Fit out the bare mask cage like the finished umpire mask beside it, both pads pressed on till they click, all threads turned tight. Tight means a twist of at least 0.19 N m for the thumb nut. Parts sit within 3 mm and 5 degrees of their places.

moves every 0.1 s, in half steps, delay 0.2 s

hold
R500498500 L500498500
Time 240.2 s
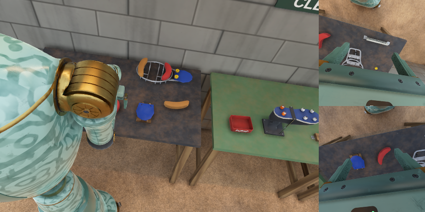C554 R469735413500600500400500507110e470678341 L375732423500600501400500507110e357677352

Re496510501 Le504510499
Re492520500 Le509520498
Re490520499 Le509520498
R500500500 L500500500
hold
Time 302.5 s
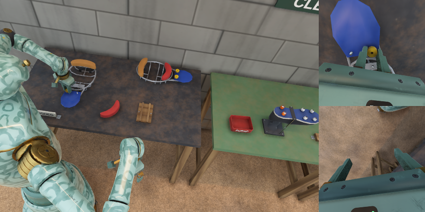C554 R496756342500600500438500578110e477704272 L394786472500600500425500566024e327714494

L498502500498608500500
L500502500498608500500
L500500500498610500500
L498500500498608500500
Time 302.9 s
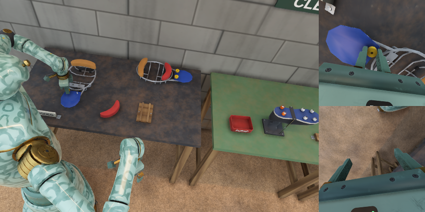C554 R496756341500600500438500578110e477704272 L394786472500600500508500600024e327714494

L498500500500606500500e504496501
L500500500500606500500
L500500500498606500500
L500500500498608500500
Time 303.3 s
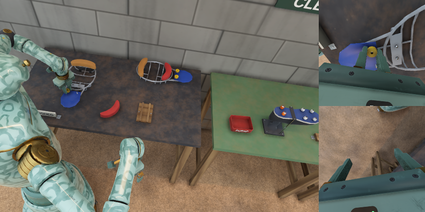C554 R496756342500600500438500578110e477704272 L394786472500600500579500562024e327714494

L500500500500608500500
L500500500500608500500
L500500500498606500500
L500500500499606498500
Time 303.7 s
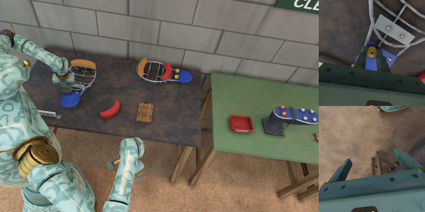C554 R496756342500600500438500578110e477704272 L393786472500600500599500484024e326715494

L500500500499606498500
L500500500499608498500
L500500500500608500500
L500500500498608500500
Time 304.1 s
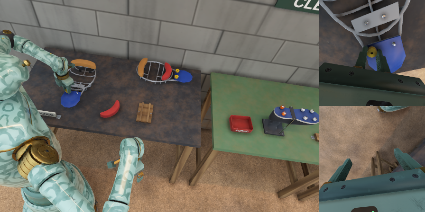C554 R496756342500600500438500578110e477704272 L394786472500600500564500423023e326716493

L500500500498608500500
L500500500499606498500e502496500
L500500500498606500500
L500500500498600500500
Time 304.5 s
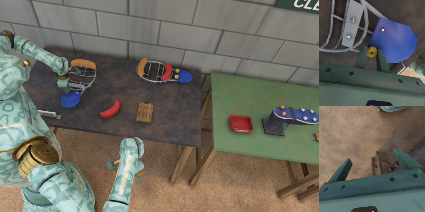C554 R496756342500600500438500578110e477704272 L394786472500600500478500403023e326716493

L500500500498564500500
hold
hold
hold
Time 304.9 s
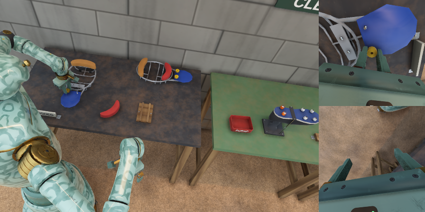C554 R496756342500600500438500578110e477704272 L394786472500600500443500418023e326716493

L500500500500500500513
hold
hold
hold
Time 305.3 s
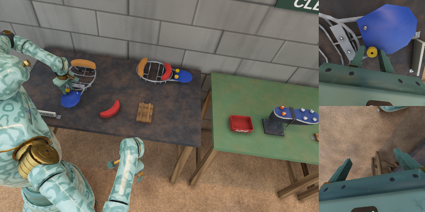C554 R496756342500600500438500578110e477704272 L394786472500600500443501418036e326716493

L500500500500476500500
L500500500500434500500
L499498498500404502500
L498498500500394502500
L500500500502396500500
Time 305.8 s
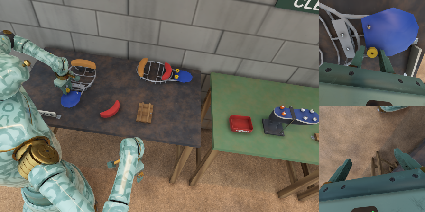C554 R496756342500600500438500578110e477704272 L394787472500600500473500404036e326716493

L500500500502396500500
L500498500502396500500
L500498500502396500500
L500500500500394500500
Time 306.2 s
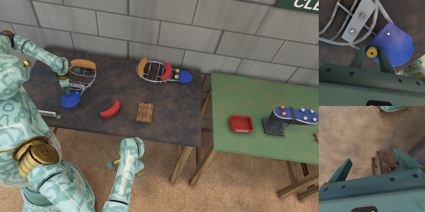C554 R496756342500600500438500578110e477704272 L394786472500600500550500414036e326716493

L498500500500394500500
L498500500502396500500
L500500500501396502500e505492503
L500500500500394502500
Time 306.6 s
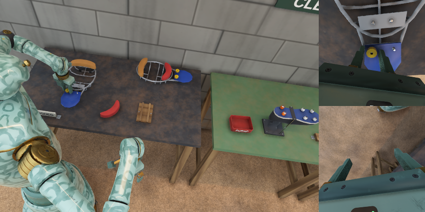C554 R496756342500600500438500578110e477704272 L394786472500600500597500477036e326716493

L500498500502396500500
L499500498502394500500
L500500498500394500500
L500498500500396500500
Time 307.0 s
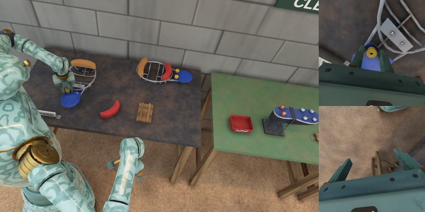C554 R496756342500600500438500578110e477704272 L394786472500600500584500554036e327715494

L500498500502396500500
L498500500502396500500
L498500500500396500500
L500498500500394500500
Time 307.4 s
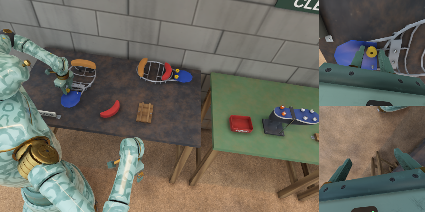C554 R496756342500600500438500578110e477704272 L394786472500600501509499600036e327714494

L500498500500394502500
L500500500500396502500
L500500500502396500500
L500500498502396500500e503492503
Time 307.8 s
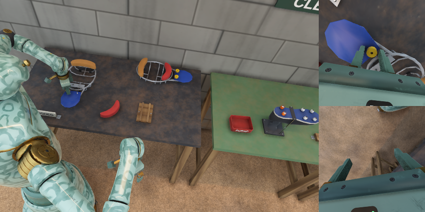C554 R496756342500600500438500578110e477704272 L394786472500600500442500582036e327714494

L500498498500394500500
L500498500500420500500
L498500500500462500500
hold
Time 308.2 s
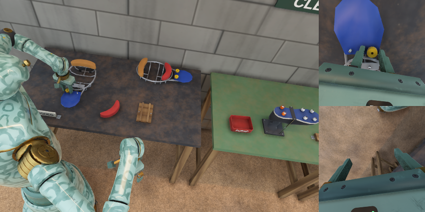C554 R496756342500600500438500578110e477704272 L394786472500600500402500518036e327713494

hold
hold
L500500500500500500479
hold
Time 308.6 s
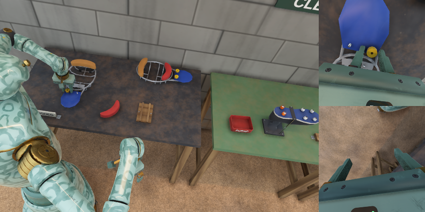C554 R496756342500600500438500578110e477704272 L394786472500600500400500508036e327713494

hold
hold
L498500500500524500500
L498500500500568500500
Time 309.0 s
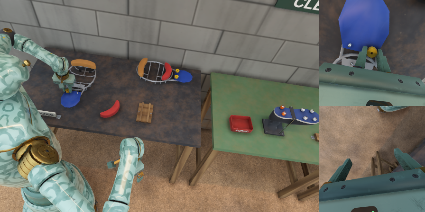C554 R496756342500600500438500578110e477704272 L394786472500600500400500508025e327713494

L498500500500596500500
L500500500500604500500
L500500500498606500500
L500498500498606500500
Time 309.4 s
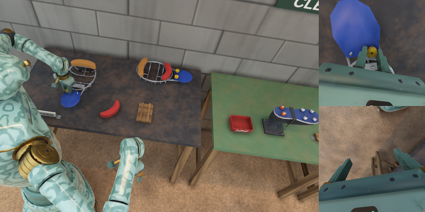C554 R496756342500600500438500578110e477704272 L394786472500600500425499566025e327714494

L500498500498606500500
L500498500498604500500
L500498500499604498500
L500498500496606499500
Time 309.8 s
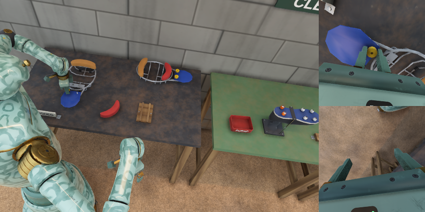C554 R496756342500600500438500578110e477704272 L394787472499600501496499600025e327715494

L500498500498606500500
L500500500498606500500e500496502
L500498500498606500500
L498498500498604500500
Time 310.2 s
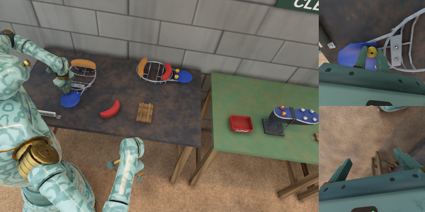C554 R496756342500600500438500578110e477704272 L394787472500600501570500572025e327715494

L500498500498604500500
L500498500498606500500
L500498500498606500500
L500498500498606500500
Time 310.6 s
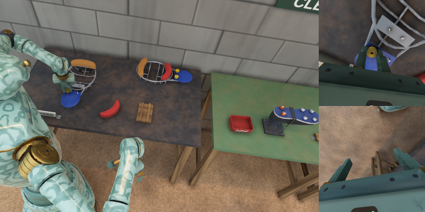C554 R496756342500600500438500578110e477704272 L394787472500600500600500500025e326715494

L500498500500606500500
L500498500500606498500
L500498500499608498500
L498498500498608500500
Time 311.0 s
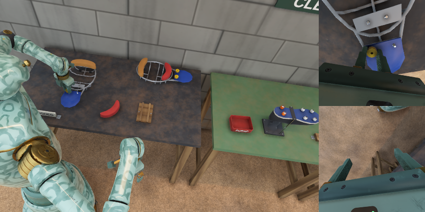C554 R496756342500600500438500578110e477704272 L394787472500600500561500421025e326716493

L500498498498604500500e500494502
L500498498498604500500
L500498498496604499500
L499498498496604499500
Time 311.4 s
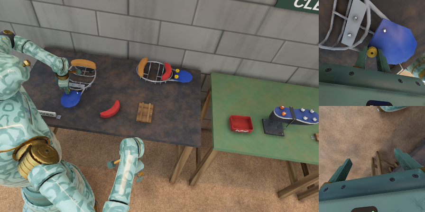C554 R496756342500600500438500578110e477704272 L394787472500600501485501401025e327716493

L498498500498580500500
L498498500498540500500
hold
hold
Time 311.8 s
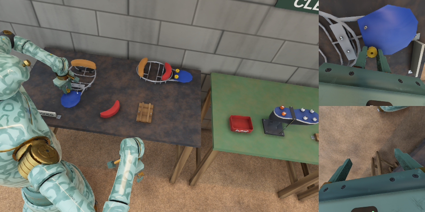C554 R496756342500600500438500578110e477704272 L394787472500600500441501419025e326716493

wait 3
L499496498
hold
hold
L500496498500500502511
hold
L500498500
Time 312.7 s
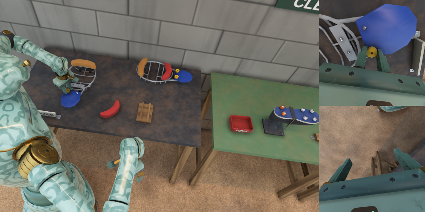C554 R496756342500600500438500578110e477704272 L394786472500600500442500419027e326716493

hold
L498500500500498500500
L498500500500484500500
L500502500500464500500
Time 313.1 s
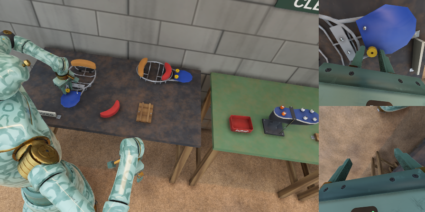C554 R496756342500600500438500578110e477704272 L394786472500600500442500418036e326716493

L500502500500436500500
L500500500500410500500
L498498500502400500500
L498498500502400500500
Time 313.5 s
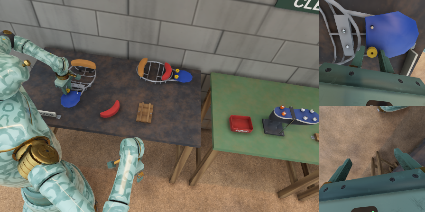C554 R496756342500600500438500578110e477704272 L394787472500600499486499401036e326716493

L500500500502398500500
L500500500502398500500
L500498500500398500500
L500498500500398500500
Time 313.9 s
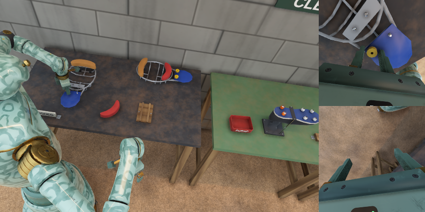C554 R496756342500600500438500578110e477704272 L394787472500600500559500419036e326716493

L500500500501398502500e505492503
L500500500501398502500
L500500500502398500500
L498500500500398500500
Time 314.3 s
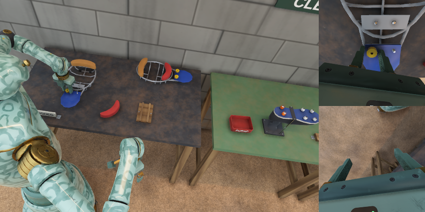C554 R496756342500600500438500578110e477704272 L394786473500600500599500485036e327715494

L499498498500400500500
L499498498502400500500
L500500500501400502500
L500500500500398502500
